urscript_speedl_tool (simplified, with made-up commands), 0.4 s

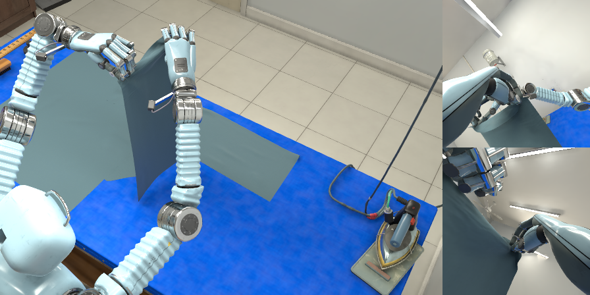R -96 916 1253, -15 53 83, -10 -85 52, 0, tips 17 83 124, 24 95 126, 6 98 127, -11 94 123, -28 97 106. L -217 922 1113, 52 81 -28, -71 59 38, 0, tips 16 -83 125, 24 -97 126, 6 -98 126, -11 -96 122, -28 -99 106. Camera 1478, 4 73 68, 100 -5 0

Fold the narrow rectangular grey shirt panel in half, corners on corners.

right: speedl(in_tool([0.000, 0.003, -0.001, 0.00, 0.00, 0.00]), a=5)
right: rq_move(255)
right: set_thumb([0.000, 0.000, 0.000])
right: set_index([0.000, 0.000, 0.000])
right: set_middle([0.000, 0.000, 0.000])
right: set_ring([0.000, 0.000, 0.000])
right: set_little([0.000, 0.000, 0.000])
left: speedl(in_tool([-0.001, -0.001, -0.001, 0.00, 0.00, 0.00]), a=5)
left: rq_move(254)
left: set_thumb([0.000, 0.000, 0.000])
left: set_index([0.000, 0.000, 0.000])
left: set_middle([0.000, 0.000, 0.000])
left: set_ring([0.000, 0.000, 0.000])
left: set_little([0.000, 0.000, 0.000])
